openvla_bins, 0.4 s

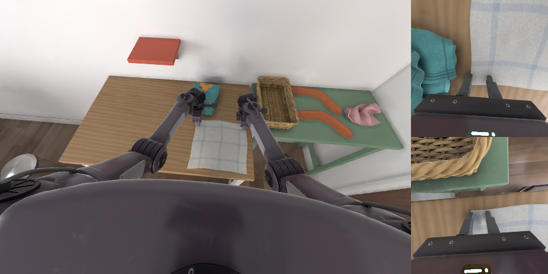R 224 -65 841, 17 47 87, -10 88 -46, 27. L -40 -92 857, 0 47 89, -10 88 -46, 32. Base. Camera 728, 0 -47 -88

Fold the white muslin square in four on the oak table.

127 131 126 127 128 128 38 127 131 125 128 128 128 34 128 128 128
